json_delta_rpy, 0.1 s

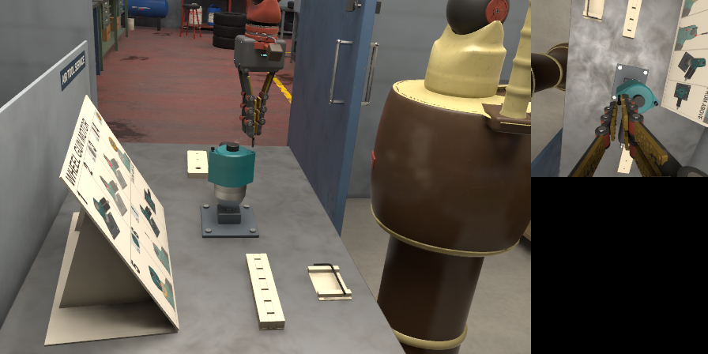R 484 210 223, 2 0 -100, 88 48 2, 7. Base. Camera 364 1201 527, 8 -92 -39, -99 -12 8

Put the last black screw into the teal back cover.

{"arm": {"position": {"x": -0.2, "y": 0.0, "z": -2.0}, "grip": 0.00}}
